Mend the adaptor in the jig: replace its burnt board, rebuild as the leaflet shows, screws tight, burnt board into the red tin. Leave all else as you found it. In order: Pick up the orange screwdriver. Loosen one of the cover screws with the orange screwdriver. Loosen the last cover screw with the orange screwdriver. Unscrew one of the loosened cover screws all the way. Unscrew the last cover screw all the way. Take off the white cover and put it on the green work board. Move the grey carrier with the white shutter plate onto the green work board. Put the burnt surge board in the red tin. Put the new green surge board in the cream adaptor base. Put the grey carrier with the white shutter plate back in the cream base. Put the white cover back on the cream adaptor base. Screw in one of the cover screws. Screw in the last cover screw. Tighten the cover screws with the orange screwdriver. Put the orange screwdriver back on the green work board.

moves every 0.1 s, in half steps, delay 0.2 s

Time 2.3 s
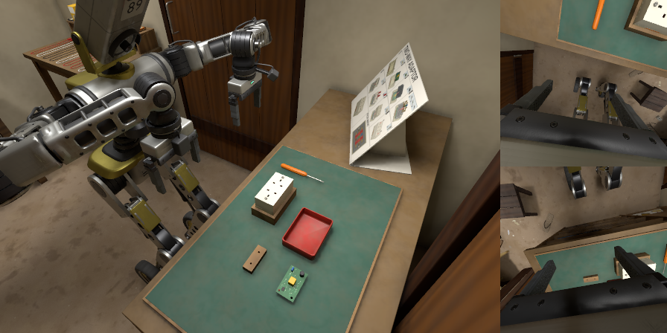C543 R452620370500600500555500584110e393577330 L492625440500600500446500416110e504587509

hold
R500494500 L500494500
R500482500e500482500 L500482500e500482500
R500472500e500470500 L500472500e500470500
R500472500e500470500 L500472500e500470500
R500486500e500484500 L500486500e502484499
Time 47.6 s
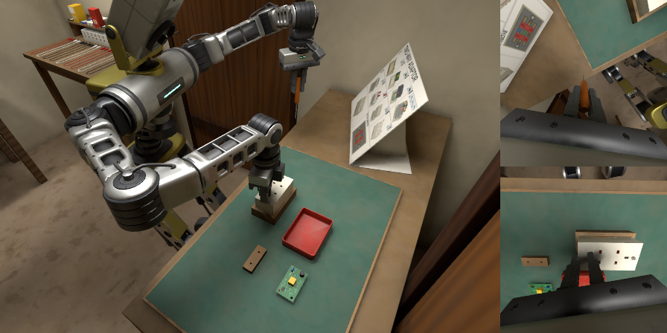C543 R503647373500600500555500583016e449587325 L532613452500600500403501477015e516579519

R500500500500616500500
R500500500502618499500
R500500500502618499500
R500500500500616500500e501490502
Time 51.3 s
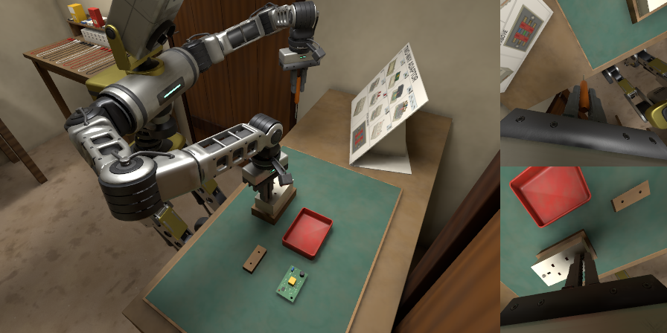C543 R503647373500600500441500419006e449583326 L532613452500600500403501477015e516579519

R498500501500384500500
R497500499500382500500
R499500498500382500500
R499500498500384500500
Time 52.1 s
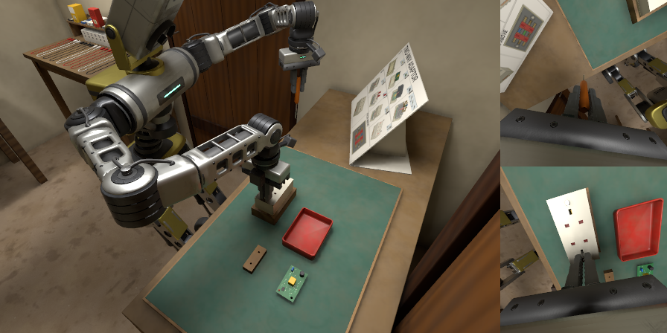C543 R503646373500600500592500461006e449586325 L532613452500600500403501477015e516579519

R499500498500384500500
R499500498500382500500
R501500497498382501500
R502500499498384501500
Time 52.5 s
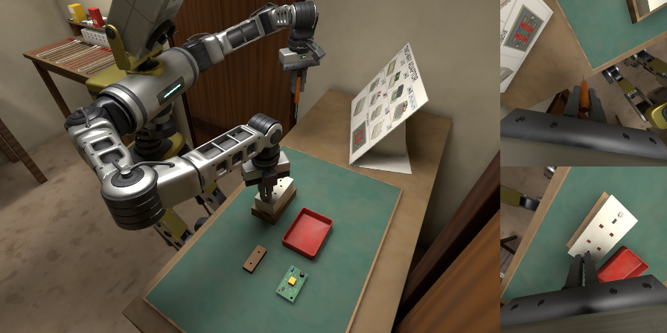C543 R503646373500600501588500548006e449587325 L532613452500600500403501477015e516579519

R500500500500384500500e500498500
R499500498500382500500
R499500498499382498500
R500500500500384500500
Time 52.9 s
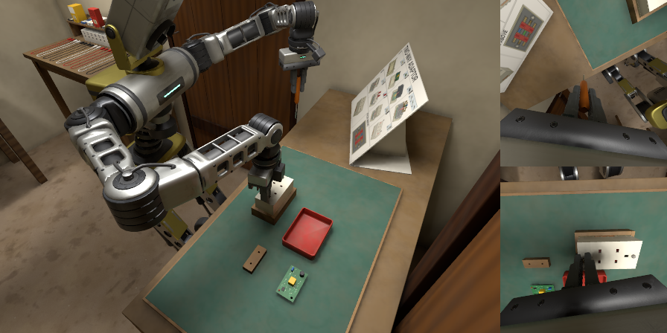C543 R503646373500600500517500599006e449587325 L532613452500600500403501477015e516579519

R500500500500392500500
R500500500500432500500
R500500500500476500500
hold
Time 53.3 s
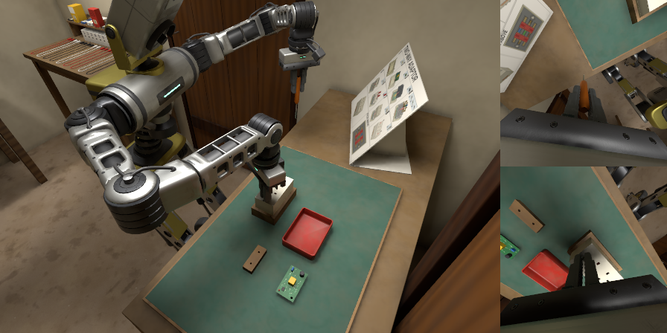C543 R503646373500600500447500585006e449589325 L532613452500600500403501477015e516579519

hold
R500500500500500500510
hold
hold
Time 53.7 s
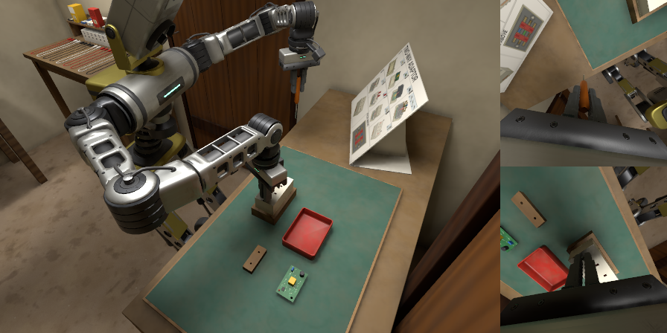C543 R503646373500600500445500584016e449589325 L532613452500600500403501477015e516579519

hold
R500500500500510500500
R500500500500550500500
R500500500500594500500e501490502
R500500500500614500500
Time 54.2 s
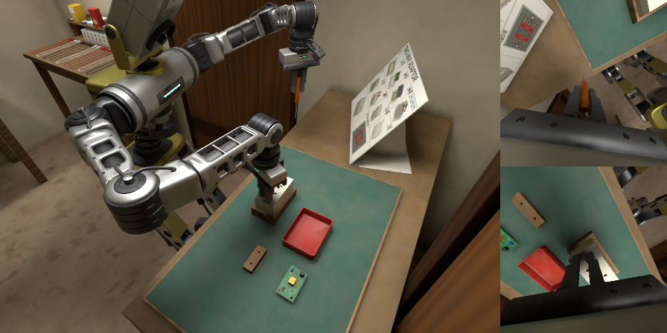C543 R503646373500600500452500588016e449589325 L532613452500600500403501477015e516579519

R500500500500616500500
R500500500500616500500
R500500500500618500500
R500500500500618500500e501488502
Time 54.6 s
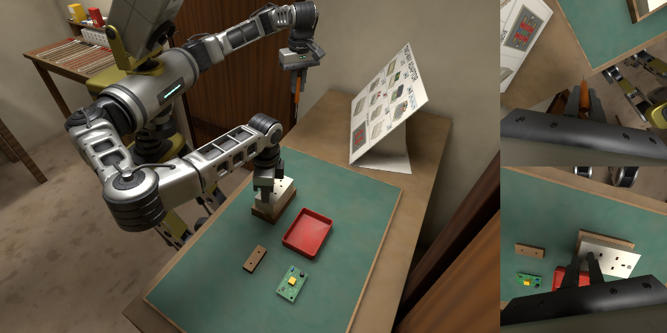C543 R503646373500600500535500594016e449588325 L532613452500600500403501477015e516579519

R500500500500616500500
R500498500500616500500
R500500500500618500500
R500500500500618500500
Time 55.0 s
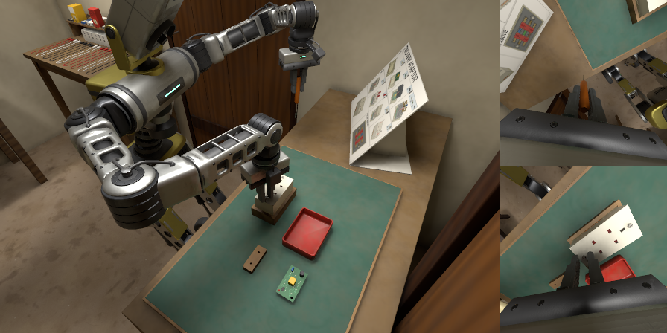C543 R503646373500600500595500531016e449586325 L532613452500600500403501477015e516579519

R500500500500618500500
R500500500500618500500e497492499
R500500500500616500500
R500500500500616500500
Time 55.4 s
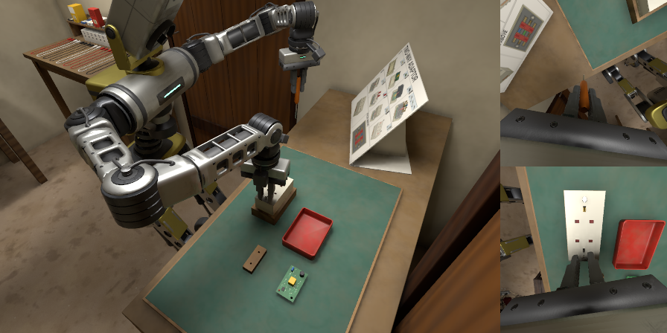C543 R503646373500600500583500444016e449585325 L532613452500600500403501477015e516579519

R500500500500618500500
R500500500500618500500e498488501
R500500500500616500500
R500500500500616500500
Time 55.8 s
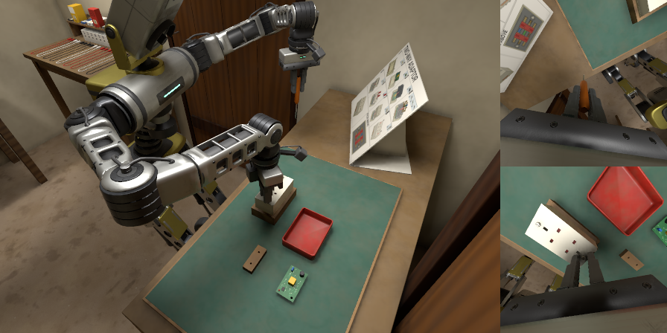C543 R503646373500600500508500400016e449583325 L532613452500600500403501477015e516579519

R500500500500618500500
R500500500500618500500
R500500500498616501500e501486504
R500500500500616500500
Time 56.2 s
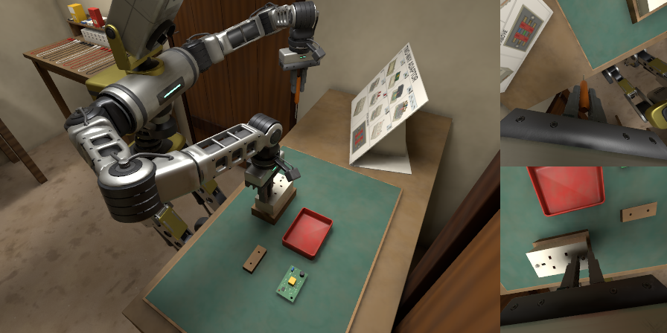C543 R503646373500600500427500432016e449582325 L532613452500600500403501477015e516579519

R500500500500618500500
R500500500501618502500
R500500500500608500500
R500500500500566500500
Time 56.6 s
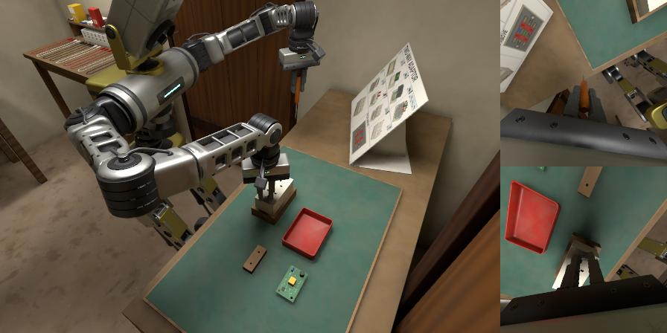C543 R503646373500600500401500514016e449580326 L532613452500600500403501477015e516579519

R500500500500522500500e501490504
R500500500500504500500
hold
hold
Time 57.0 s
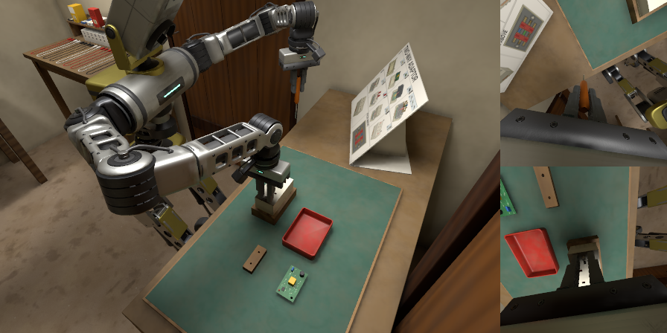C543 R503646373500600500415500553016e449578327 L532613452500600500403501477015e516579519

R500500500
hold
R500500500500500500484
hold
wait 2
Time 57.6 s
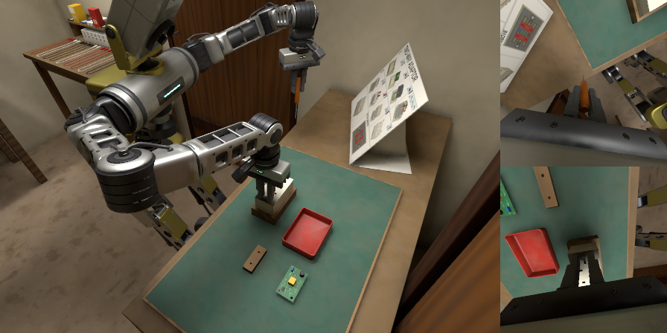C543 R503646373500600500415500553006e449578327 L532613452500600500403501477015e516579519

R500500500500472500500
R500500500500424500500
R500500500500394500500
R500500500500386500500
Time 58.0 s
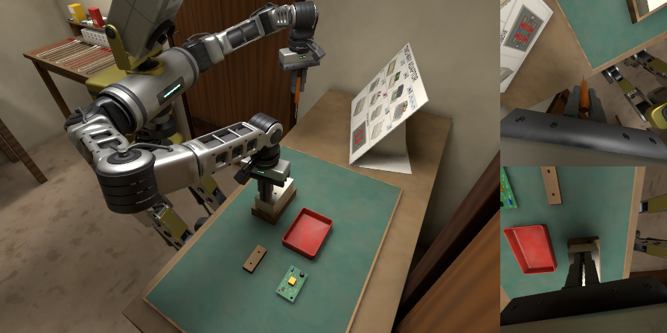C543 R503646373500600500404500528006e449579326 L532613452500600500403501477015e516579519

R500500500500384500500
R500500500500382500500
R500500500500382500500e499506498
R500500500500384500500
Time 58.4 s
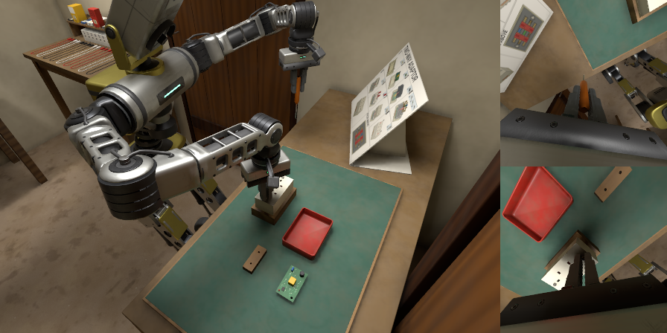C543 R503646373500600500418500443006e449582326 L532613452500600500403501477015e516579519

R500500500500384500500
R498500501500382500500
R497500499500382500500e500502500
R499500498500382500500
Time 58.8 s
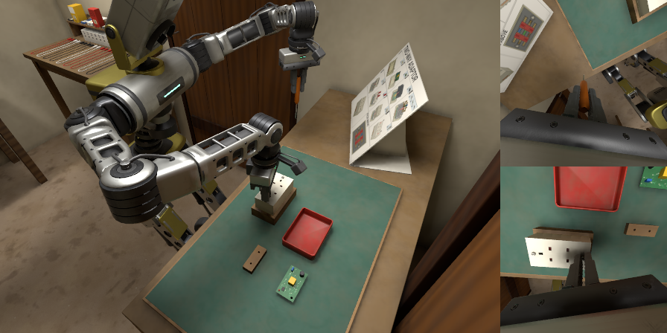C543 R503646373500600500493500400006e449584325 L532613452500600500403501477015e516579519

R499500498500384500500
R499500498500384500500
R499500498500382500500
R499500498500382500500
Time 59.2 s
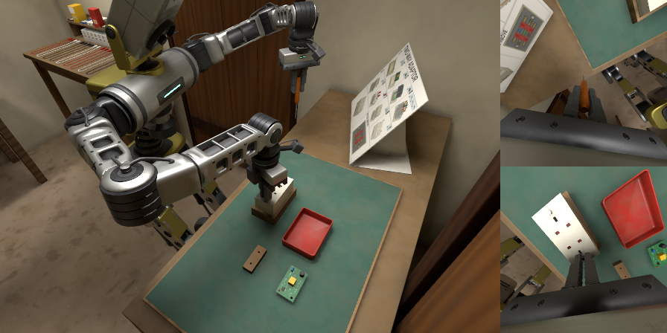C543 R503646373500600500574500433006e449585325 L532613452500600500403501477015e516579519

R499500498498384501500e500498500
R499500498498384501500
R500500500500382500500
R500500500500382500500
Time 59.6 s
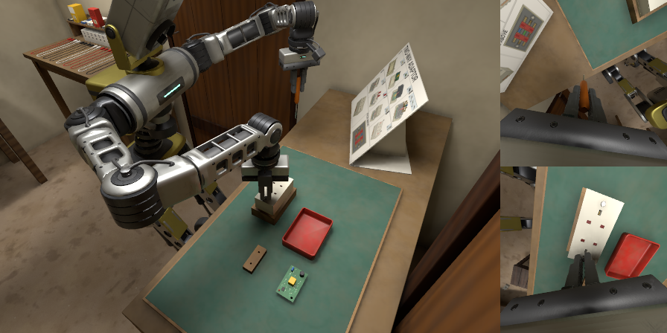C543 R503646373500600500599500516006e449586325 L532613452500600500403501477015e516579519

R499500498500384500500
R501500497500384500500
R501500497500382500500e500500500
R500500500499382498500
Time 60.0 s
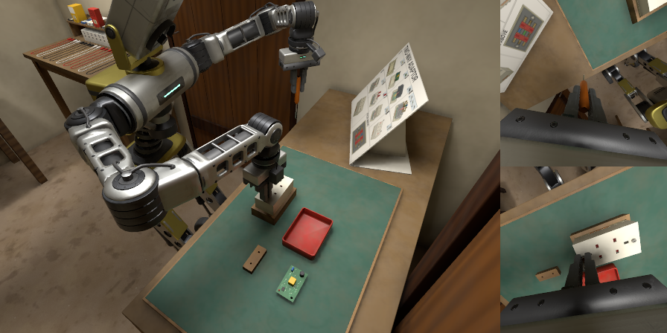C543 R503646373500600501549500587006e449588325 L532613452500600500403501477015e516579519

R500500500499384498500
R500500500498384501500
R500500500498410501500
R500500500500456500500
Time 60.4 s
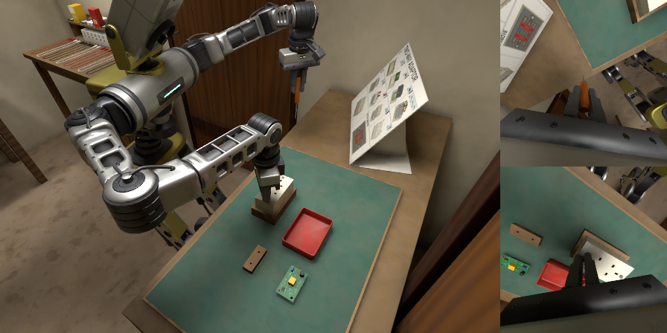C543 R503646373500600500462500593006e449589325 L532613452500600500403501477015e516579519

hold
hold
R500500500500500500510
hold
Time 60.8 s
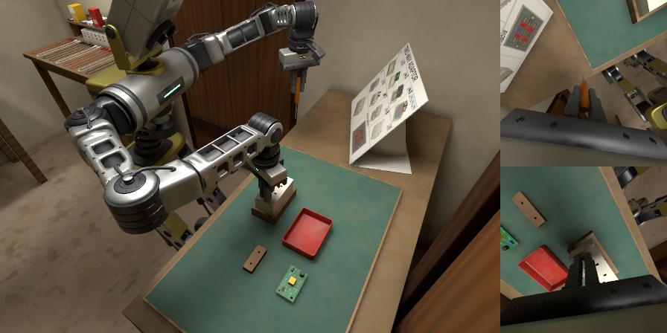C543 R503646373500600500445500584006e449589325 L532613452500600500403501477015e516579519

hold
hold
R500500500500510500500
R500500500500550500500e497492499
R500500500500594500500
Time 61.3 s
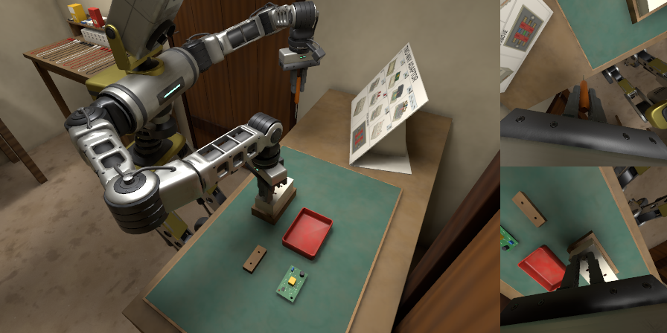C543 R503646373500600500446500584016e449589325 L532613452500600500403501477015e516579519

R500500500500614500500
R500500500500616500500
R500500500500616500500
R500500500500618500500e497490499
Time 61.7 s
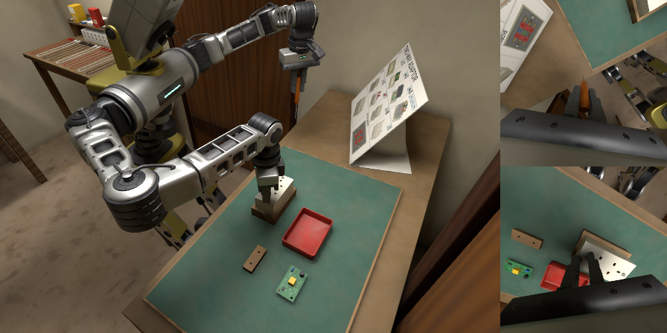C543 R503646373500600500513500599016e449588325 L532613452500600500403501477015e516579519

R500500500500618500500
R500500500500616500500
R500500500500616500500
R500500500500618500500
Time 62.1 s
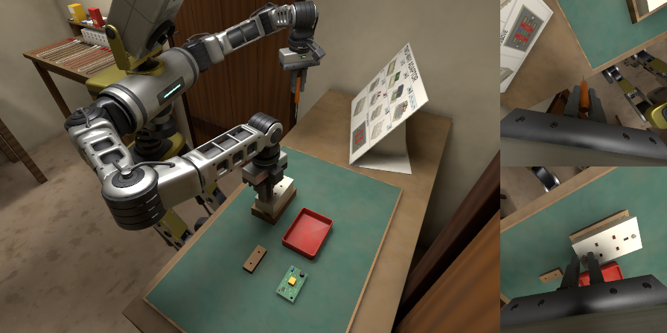C543 R503646373500600500586500551016e449586325 L532613452500600500403501477015e516579519

R500500500500618500500e497492499
R500500500500618500500
R500500500500616500500
R500500500499616498500e498488501
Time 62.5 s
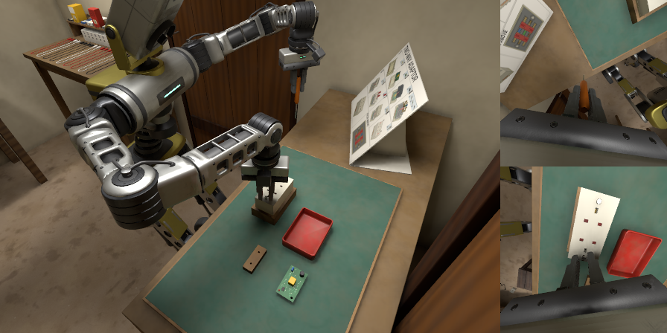C543 R503646373500600500594500465016e449585325 L532613452500600500403501477015e516579519

R500500500499618498500
R500498500500618500500
R500500500500616500500
R500500500500616500500
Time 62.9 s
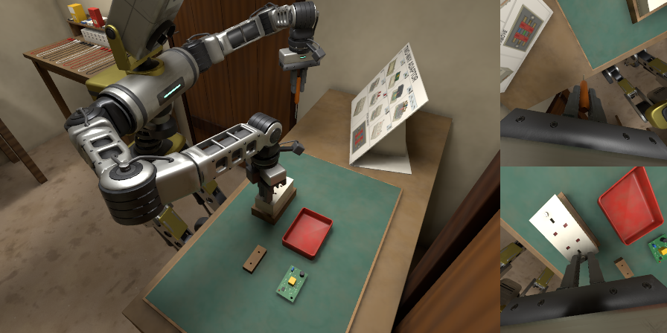C543 R503646373500600500530500405016e449584325 L532613452500600500403501477015e516579519

R500500500500618500500e501490502
R500500500500618500500
R500500500500616500500
R500500500500616500500
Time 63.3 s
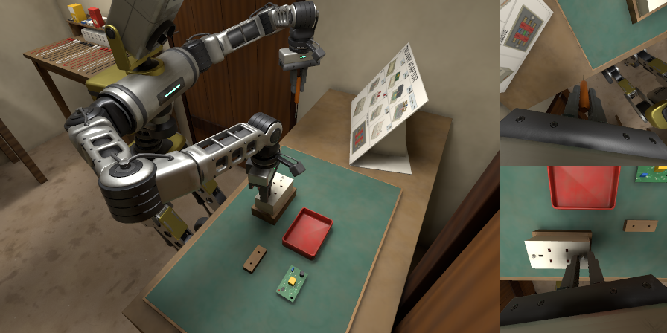C543 R503646373500600500444500417016e449582326 L532612452500600500403501477015e516579519

R500500500500618500500e499486503
R500500500500618500500
R500500500500616500500
R500500500500608500500
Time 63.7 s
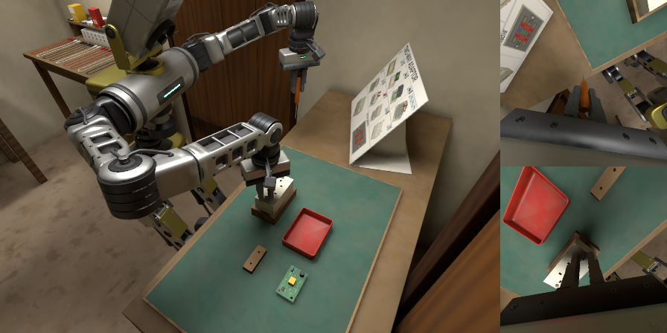C543 R503646373500600500400500492016e449580326 L532613452500600500403501477015e516579519

R500500500500568500500
R501500502500524500500
hold
R500500500
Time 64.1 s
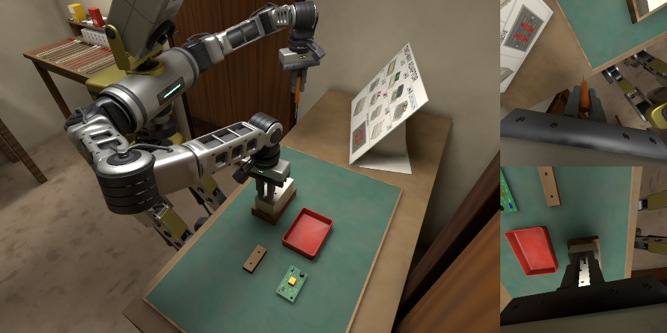C543 R503646373500600500415500553016e449579327 L532613452500600500403501477015e516579519

R500500500500498500484
hold
R500500500
hold
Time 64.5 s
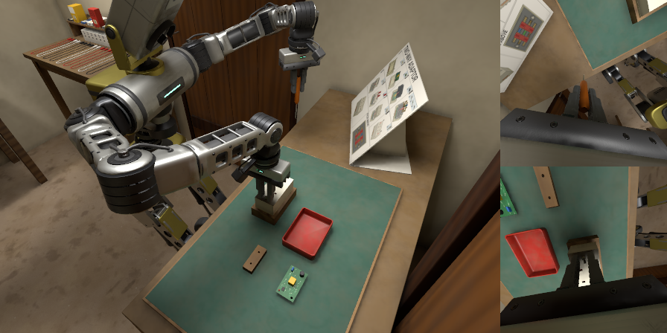C543 R503646373500600500415500553006e449579327 L532613452500600500403501477015e516579519

R500500500500492500500
R500500500500450500500
R500500500500406500500
R500500500500388500500
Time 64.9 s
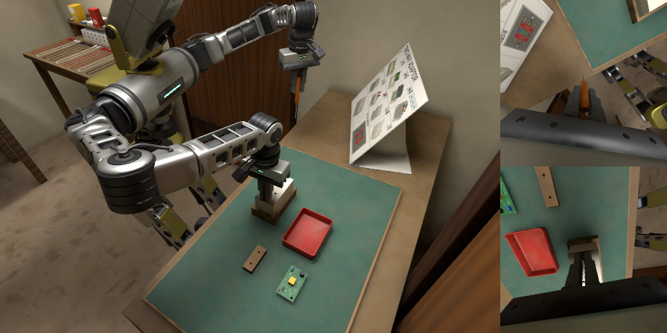C543 R503646373500600500411500546006e449579326 L532613452500600500403501477015e516579519

R500500500500384500500e499504498
R500500500500382500500
R500500500500382500500
R500500500500384500500
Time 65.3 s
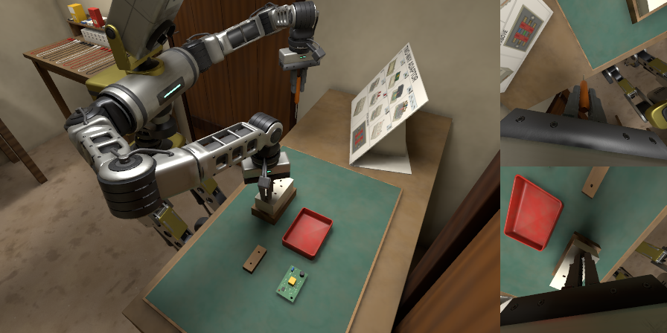C543 R503646373500600500407500463006e449581326 L532613452500600500403501477015e516579519

R500500500500384500500
R500500500500382500500
R499500498500382500500e500502500
R499500498500384500500
